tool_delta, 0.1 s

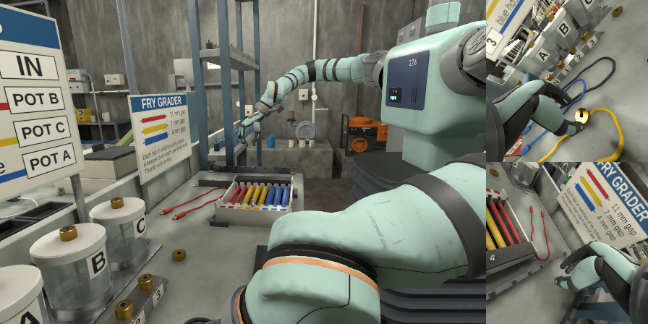R 19 187 957, 0 100 0, -99 0 -14, 16, tips 13 25 105, 18 53 105, 3 54 105. L -44 302 195, 0 100 0, 98 0 -21, 42, tips 13 -12 104, 18 -67 106, 3 -67 105. Base. Camera 1229, -1 26 97, 100 4 0

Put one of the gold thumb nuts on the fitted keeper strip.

R500500500500500500501t500500500m500500500 L501500509500500500499t500500500i500501500m500501500 B500500500
